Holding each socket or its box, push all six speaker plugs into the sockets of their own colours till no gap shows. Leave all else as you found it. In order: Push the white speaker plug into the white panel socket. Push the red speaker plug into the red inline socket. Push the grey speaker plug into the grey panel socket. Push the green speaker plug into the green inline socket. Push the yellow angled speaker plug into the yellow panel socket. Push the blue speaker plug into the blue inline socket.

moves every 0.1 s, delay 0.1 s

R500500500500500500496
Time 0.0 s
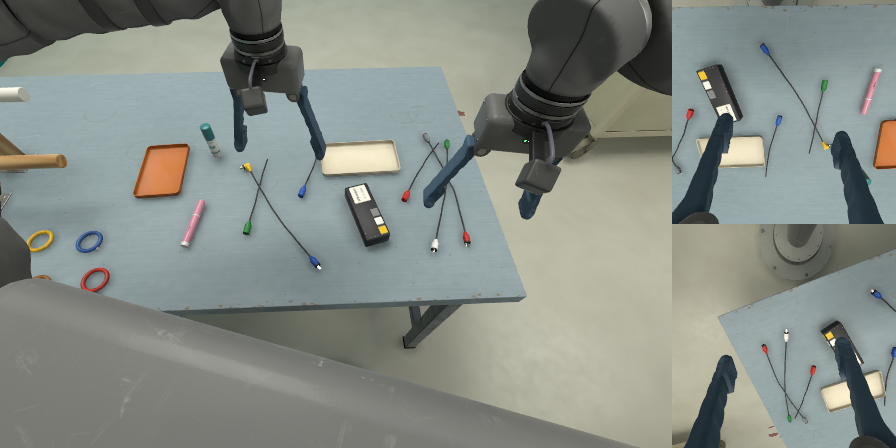C558 R554599318500600500401500515124e630545284 L478602350500600500401500514124e397545332

R500502501500504500500 L502502500
R501505502500511500500 L505505499500499500500
R501511503500522500500 L509509497500497500500
R501516505500533500460 L513513495500495500460
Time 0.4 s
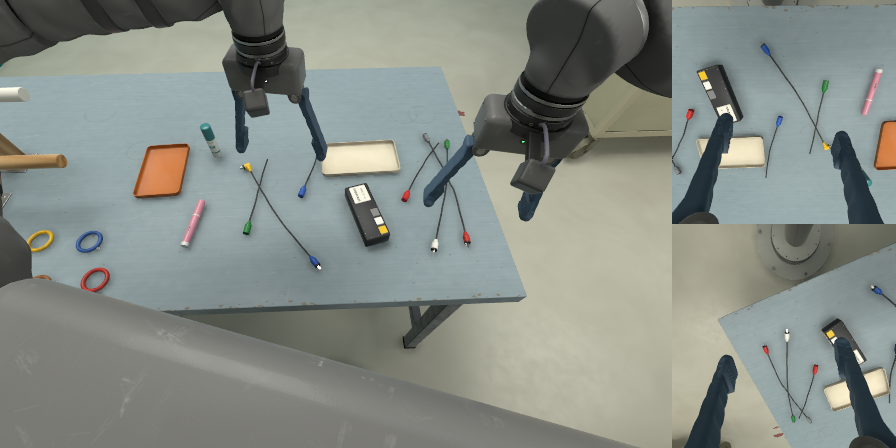C558 R554600318500600500402500521120e630545284 L479603349500600500401500513124e397545332

R502520506500540500460 L516516494500494500460
R502521506500544500460 L517518494500494500470
R502522506500545500460e499527501 L518519494500494500500
R502522506500546500463e499529501 L518519493500494500500
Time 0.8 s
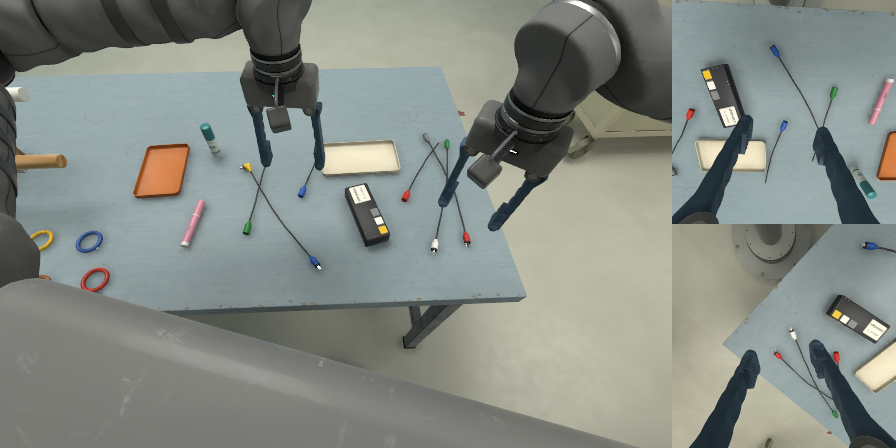C558 R555606320500600500420500560057e630551284 L484608348500600500400500507078e401548335

R502523507500546500500 L518519493500494500500
R502522507501546500500 L518519493500494500500
R502522507501546500500 L517519494500494499500
R502522506500546500500 L518519494500494499500
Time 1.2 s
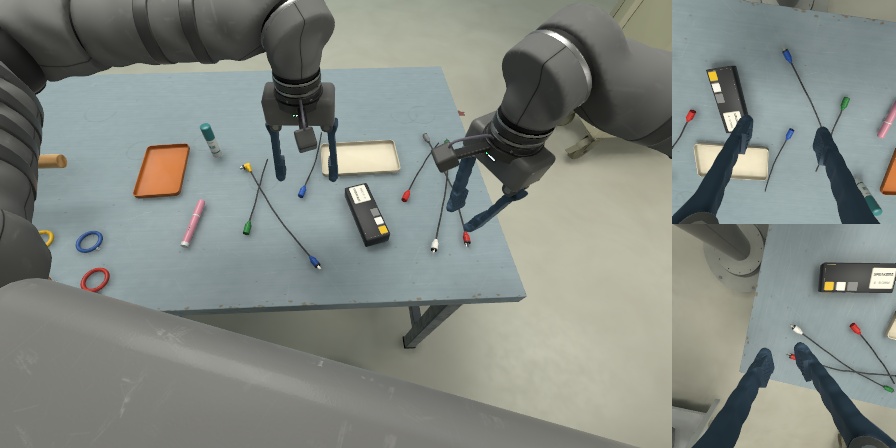C558 R555613322500600500460500592027e629560285 L490614346500600500400500500078e406552337

R502522506500546500500e496528498 L518519494500494499500
R502522506500546500500e495529498 L518519494500495500500
R502522506500546499500e495529497 L518519494500494500500
R502522507500546499500e496522497 L518519493500494500500
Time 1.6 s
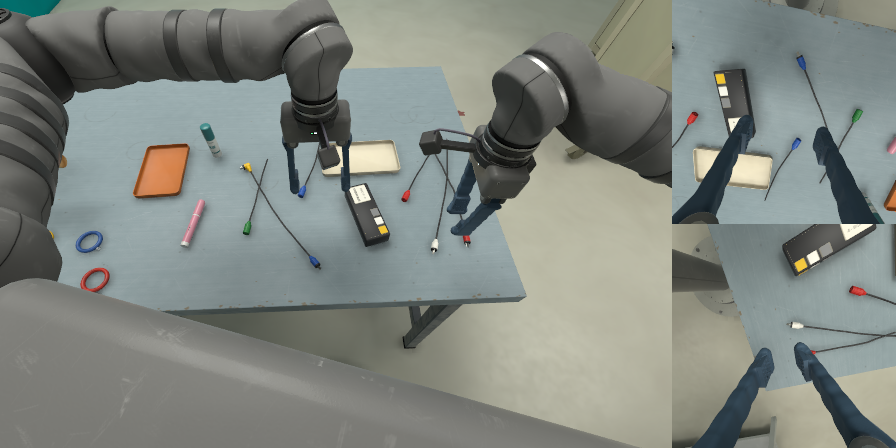C558 R556620324500600500510501600027e628568284 L495620344500600500400500494078e411556339

R502523507500546500500e497518497 L518519493500494500500
R502522507501546500500e498517496 L518519493500494500500
R502522506501546500500e498514496 L518519493500494500500
R502522506501546500500e499510497 L518519494501494500500
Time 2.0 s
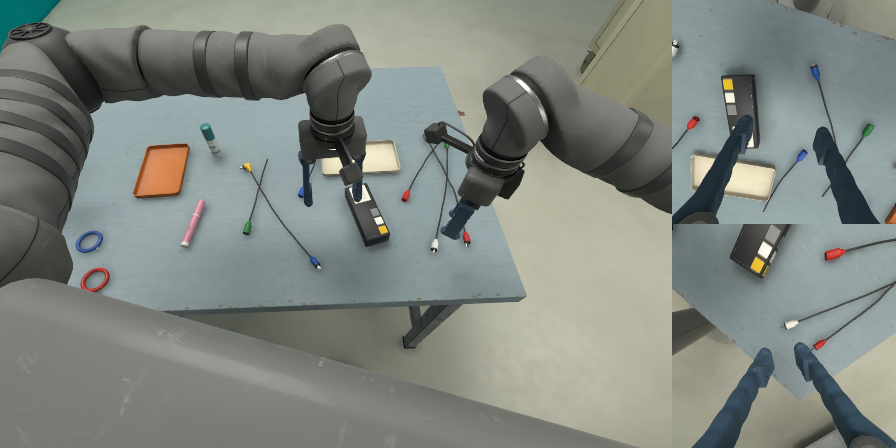C558 R557628326500600499558501582027e627575283 L501626341500600499401500487078e417560341

R502522507500546500500e498510498 L517519494501494499500
R502522506500546500500e498509498 L517519494500494499500
R502522507500546500500e498510498 L518519494500494499500
R502522506500546500500e499507498 L518519493500494500500
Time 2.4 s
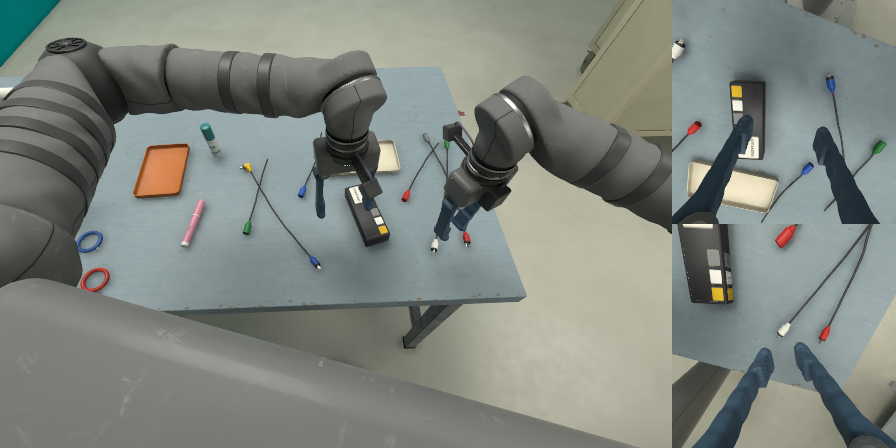C558 R557635328500600500590500543027e626579282 L507633339500600500402500480078e423565342

R502522507501546500500e498510498 L518519494500494500500
R502522506500546500500e498509498 L518519493500494500500
R502520506500541500500e498508498 L516517494500495500500
R502517505500535500500e499504499 L513514495500496500500
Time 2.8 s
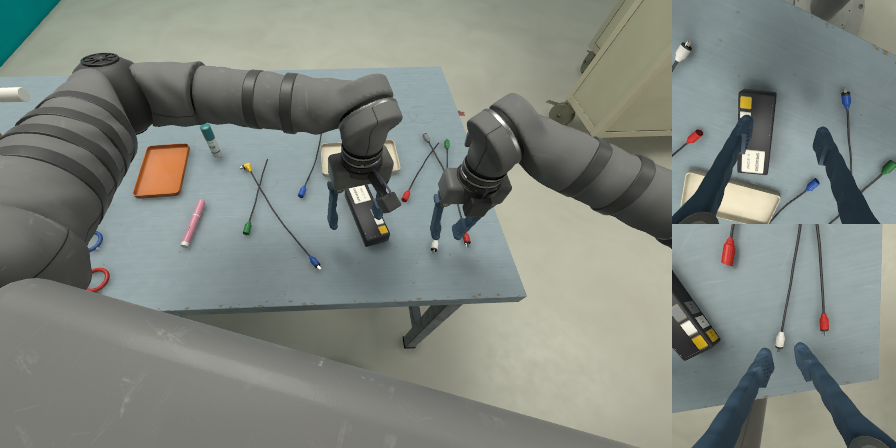C558 R558642330500600500600500494027e626582282 L513639337500600500403500474078e429570343

R501512503501524500500e500501500 L509509497
L505505499
hold
R501501500500502500500
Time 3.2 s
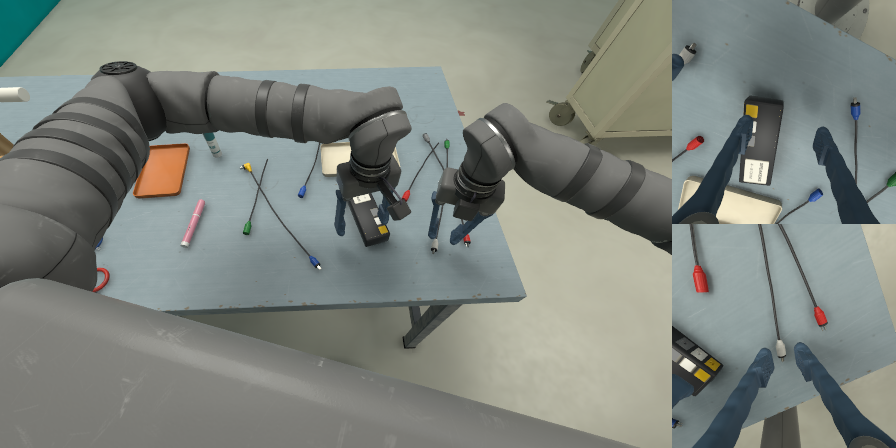C558 R558645331500600500595500468027e625582282 L515642336500600500404499471078e432573343

hold
hold
R505498492
R511497483
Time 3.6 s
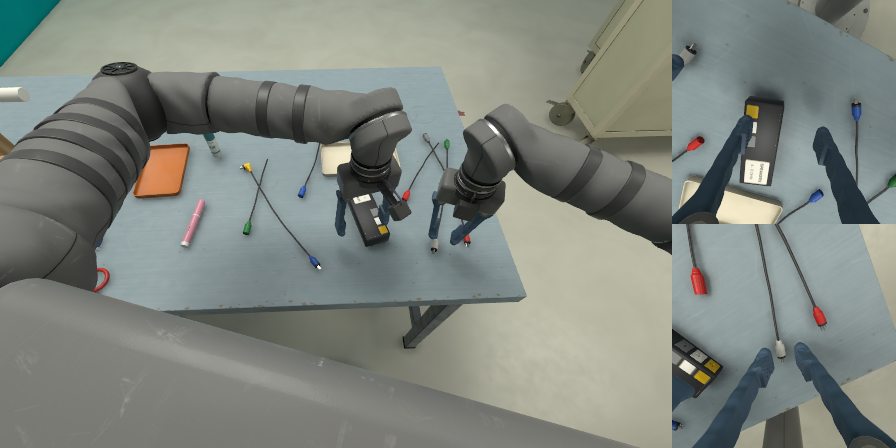C558 R558646331500600500594500467027e625582281 L516642336500600500404500471078e433573343

R520495469
R527493459 L501500499500498500500
R531492452 L505500500500493500500
R532492451 L509501500500485500460
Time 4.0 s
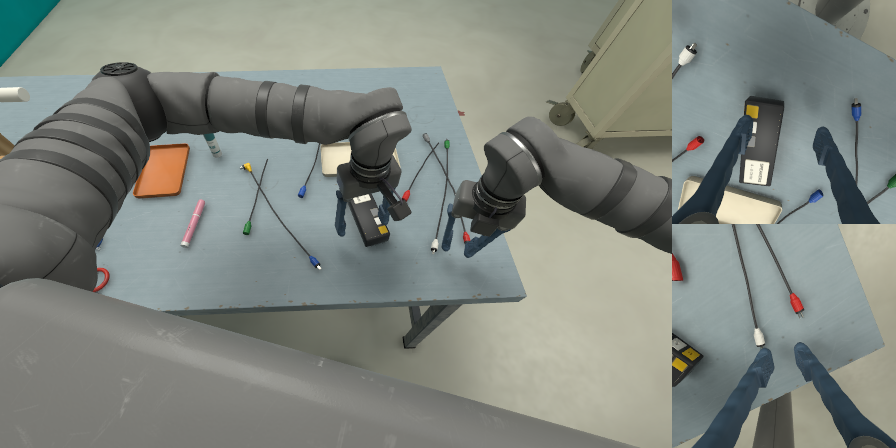C558 R565644322500600501594500467027e631581275 L516642336500600500405500470078e432573343

R528493456 L516501502501474500460
R522494465 L522502502501465500460e521516498
R514496478 L526502503501459500500e525519497
L527503503500456500460e526519496
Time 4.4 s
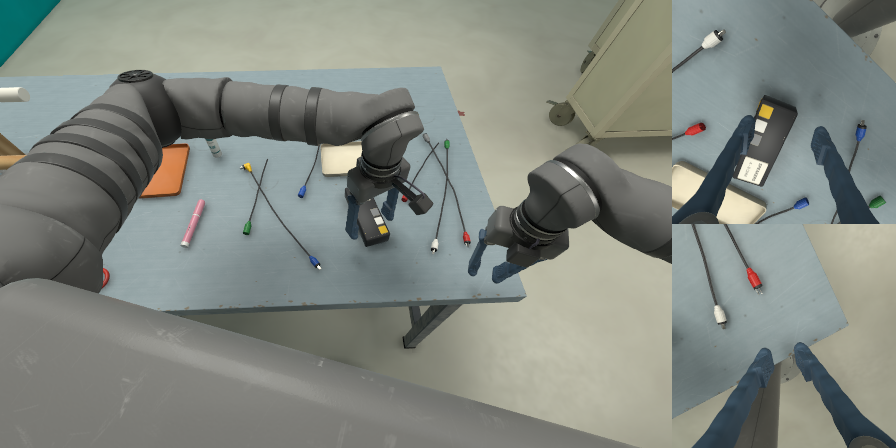C558 R573642308500600501594501467027e641578261 L521642337500600500417500445062e437576343

L527503503500455500479e526510498
L527503502500455500500e526502500
L528502502501455500500e526499500
L528502503501455499500e526498500
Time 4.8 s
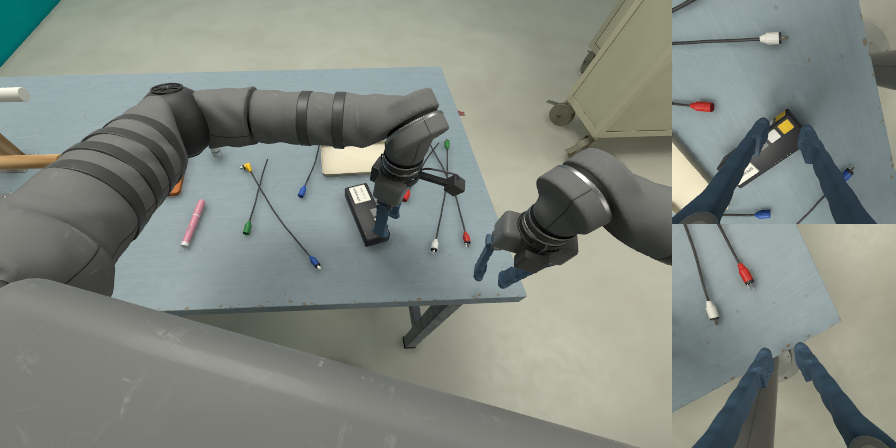C558 R574641307500600500594500467027e643578258 L529643338499600499453499412038e445580342

L528502503501455499500e526500498
L527503503500455499500e525499498
L527503502500455499500e526500497
L527503502500455500500e526499497
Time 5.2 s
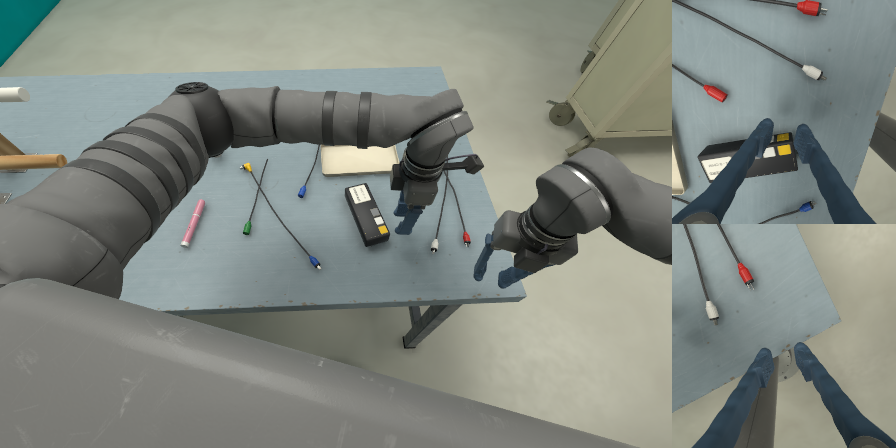C558 R574641307500600500594500467027e642578258 L538644338500600500502500400028e454579341

L528502502501455500500e527499496
L528502503501455500500e527498496
L528502503501455499500e526499495
L527502503500455499500e526501493
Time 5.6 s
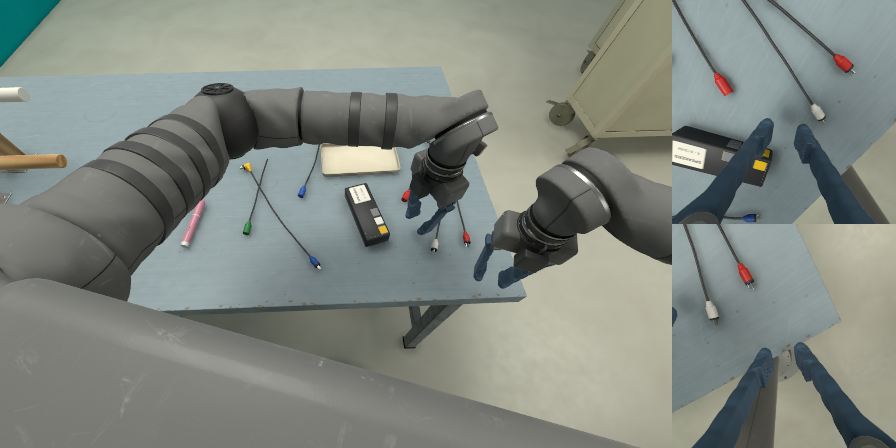C558 R574641307500600500594500467027e642578258 L547645339500600500550500413028e463579340

L527502503500455499500e526499493
L527502503500456500500e526500492
L524502502501462500500e523498493
L519502502501469500500e518496495
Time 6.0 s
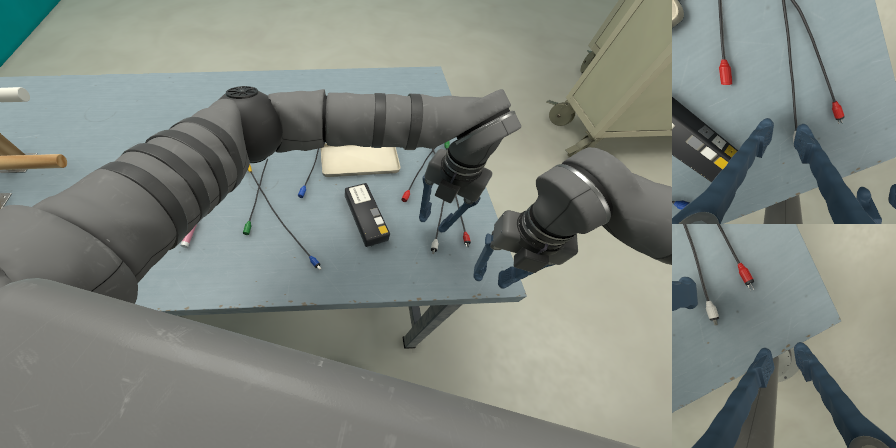C558 R574641307500600500594500467027e642578258 L556645340500600500585500447028e471579338

L511501501501481499500e510496498
hold
L502500500
L501500500500499500500
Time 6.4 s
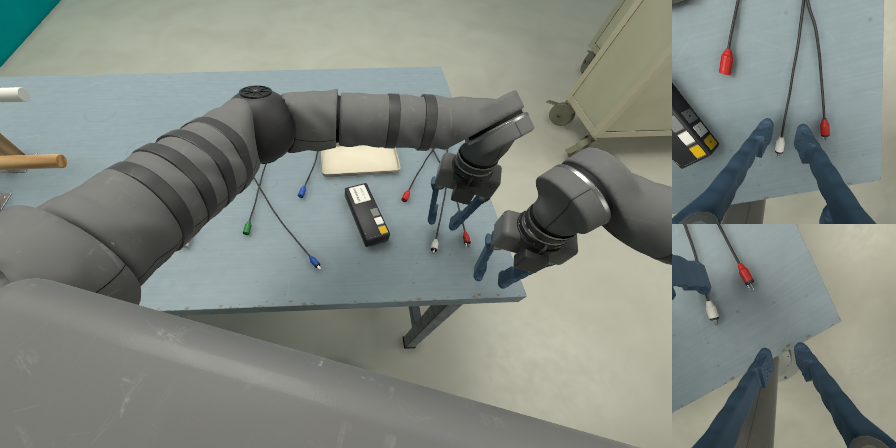C558 R574641307500600500594500467027e642578258 L560646340500600500594500467028e476578337

hold
hold
hold
L500510501500501500489
L500520501500502500500
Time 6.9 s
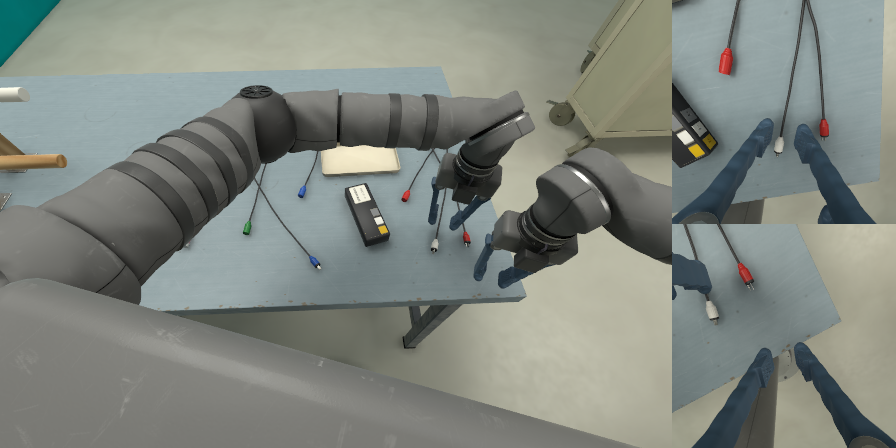C558 R574641307500600500594500467027e642578258 L560646340500600500595500467028e476577337

L499529501499503500500
L499529501
L500522500
hold
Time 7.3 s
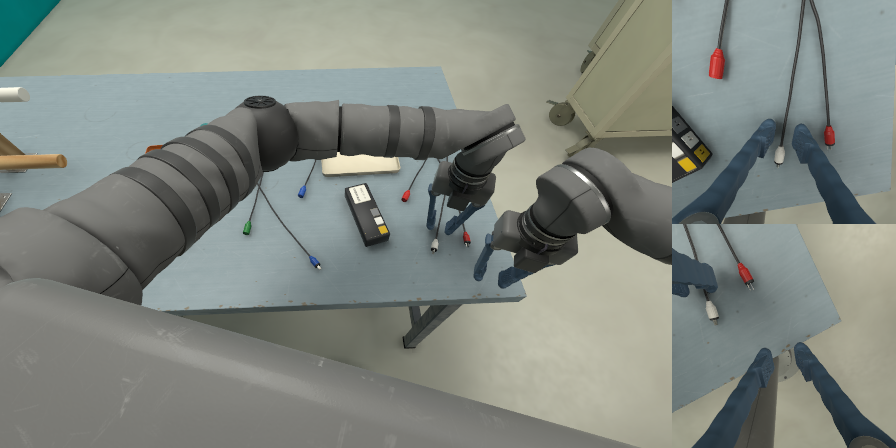C558 R574641307500600500594500467027e642578258 L560653341500600499594500465017e477581335

hold
hold
hold
hold
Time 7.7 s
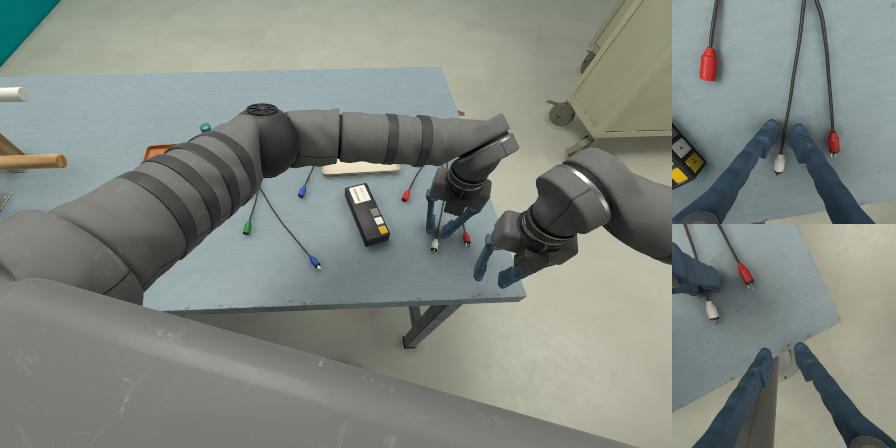C558 R574641307500600500594500467027e642578258 L560656341500600500594500465017e477583335

hold
hold
L500501500
L500504500
L500506500
L500500500
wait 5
L500501500
L500502500501500500483
hold
hold
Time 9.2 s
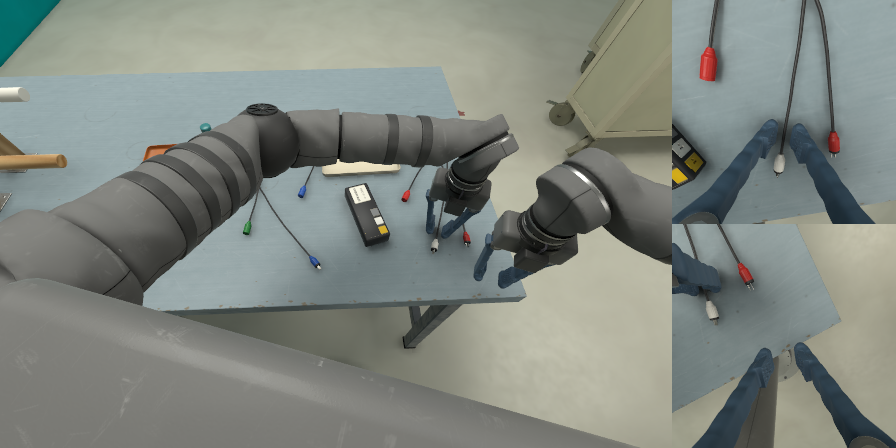C558 R574641307500600500594500467027e642578258 L560656341500600500594500465017e477583335

hold
hold
hold
hold
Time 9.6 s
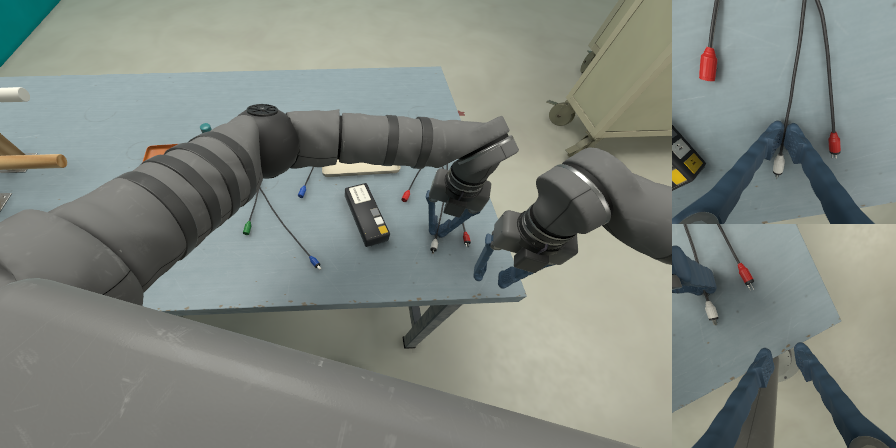C558 R574641307500600500594500467027e642578258 L560657341500600500594500465003e477583335

hold
R496495507499503501500 L500491500
R491488515497506502500 L500480500499501500500
R484479526495511503500 L500467501493503496500
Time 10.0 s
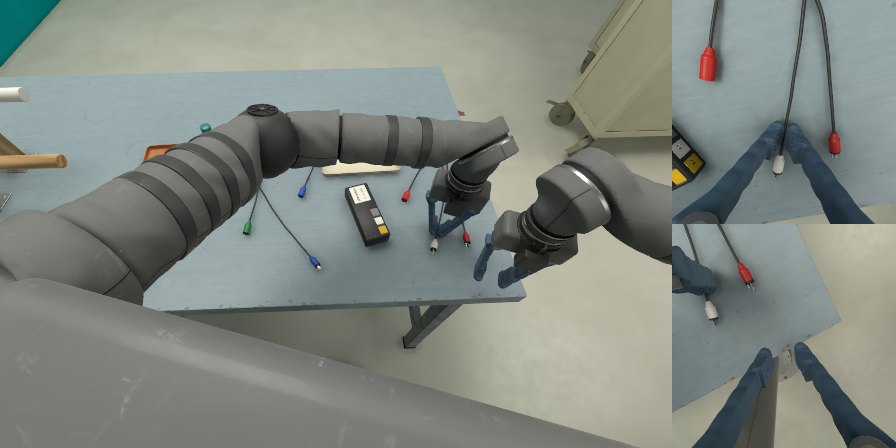C558 R574641307500600500594500466027e642578258 L560656341500600500594500465003e477583335

R478473534493514503500 L499461501485506491500
R474468540491517503500 L499463503478509485500
R472466543491518503500 L498468502473511481500
R472465544491518503500 L498474502472512478500
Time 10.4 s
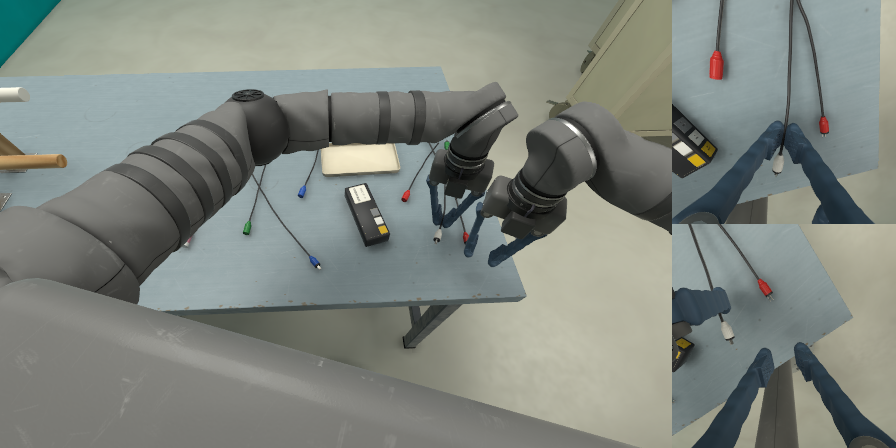C558 R570632314496600493589501455027e639575268 L561644338507599488592489461003e473578334

R472465544491518503500 L498477502471512476500
R472466543490518502500 L499478503472511475500
R473469542490518502500 L499479503472510474500
R475481534491516502500 L498479503473509473500
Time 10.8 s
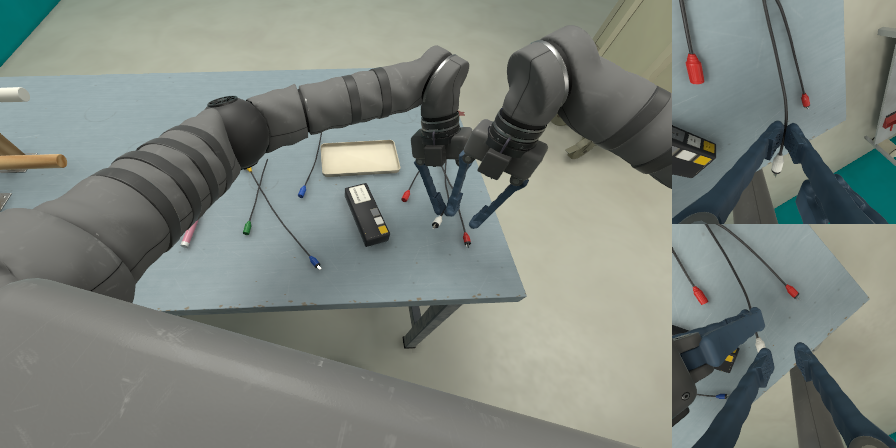C558 R560622331491598484578497437027e626572285 L559637341526586456579455458003e465583338

R478495525493512501500 L498480503474508473500
R485506513496508501500 L498482503478506476500
R491509506 L499486502483505481500
R497508501 L499491501490503488500
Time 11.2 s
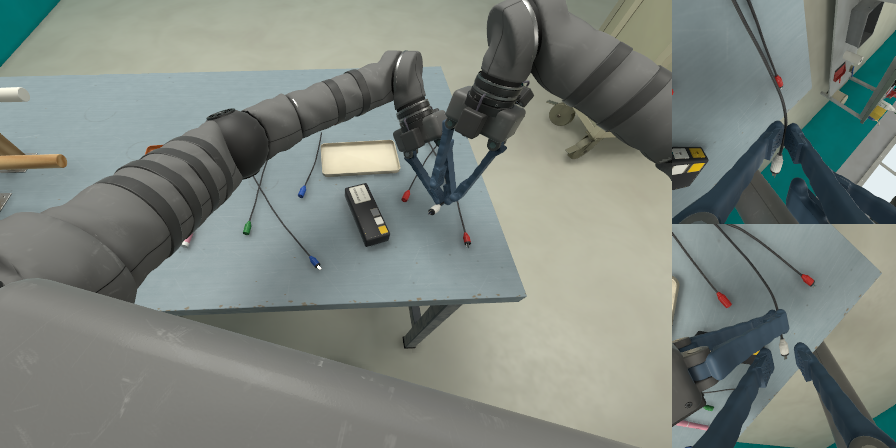C558 R552619340486596476567492427027e617570294 L558631342542560431558424469003e465587337

L500495500
L500498500498500498500
hold
R500500500
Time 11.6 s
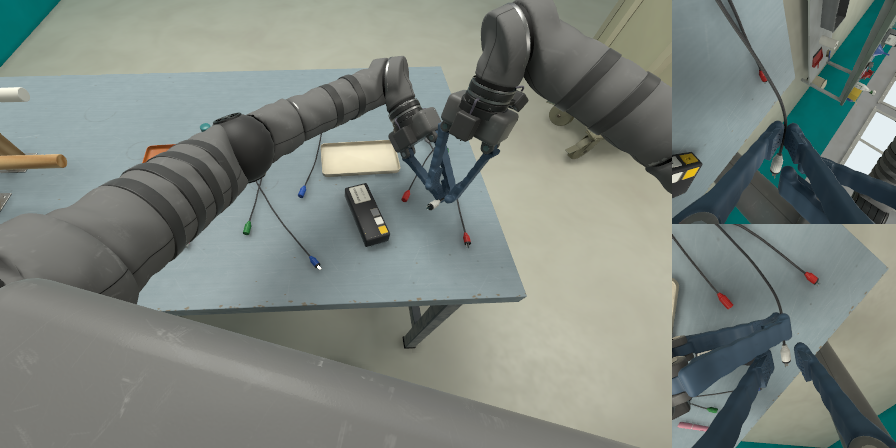C558 R551620340485596477566492425027e616571294 L558629343546549425548416475003e467588336

hold
hold
hold
hold
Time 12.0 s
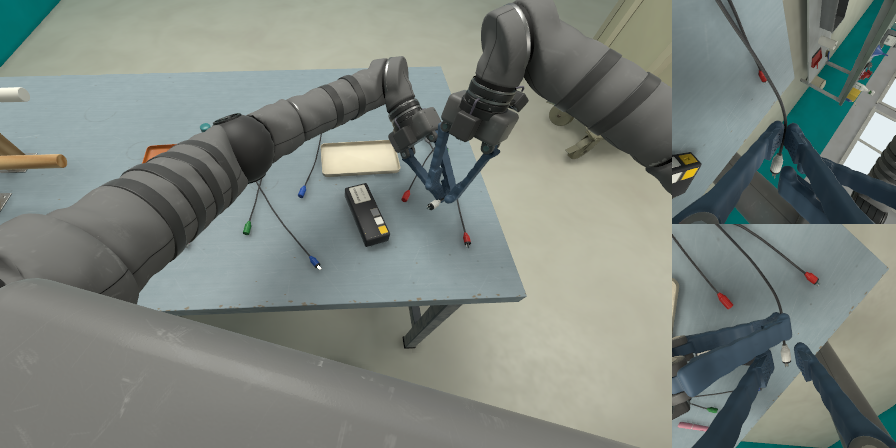C558 R551620340485596477566492425027e616571294 L558629343546548425548416475003e467588336

hold
hold
hold
R506499497496504498500 L496500499507502499500
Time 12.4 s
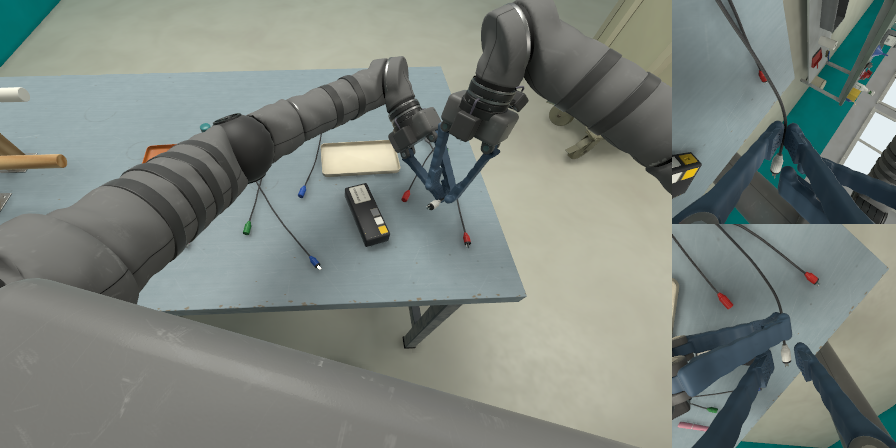C558 R551620340485596477566492425027e616571294 L558629343546548425548416475003e466588336

R514499494491508495500 L491499498515503498500e475506503
R524498490484515491500 L485498496526505496500
R534497488479520487500 L480497495534507495500
R545498489476525483500 L472496495539510495500
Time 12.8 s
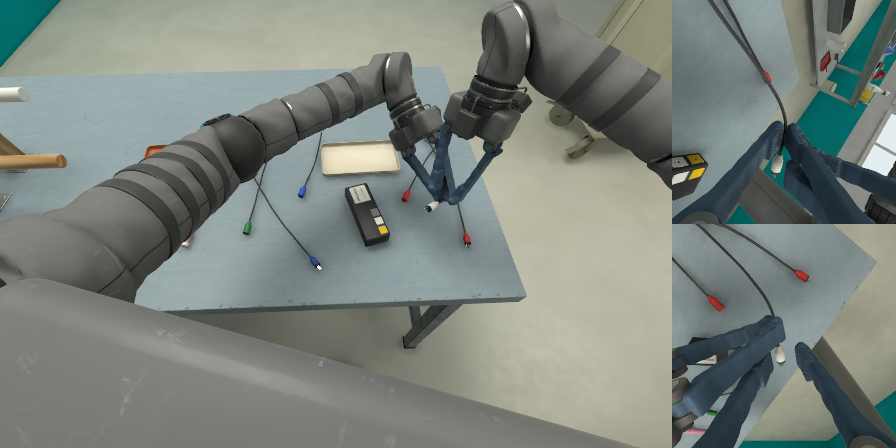C558 R552619337487594467561482423032e615568296 L557629341544560433546421460003e460588337

R553500493474529479500e498469506 L470492493544512493500
R535496488473528479500e487466513 L476492490545514495500
R523495489474526477500e478465518 L486494487542516499500
R512495492476524476500e468467522 L500493483541518501500
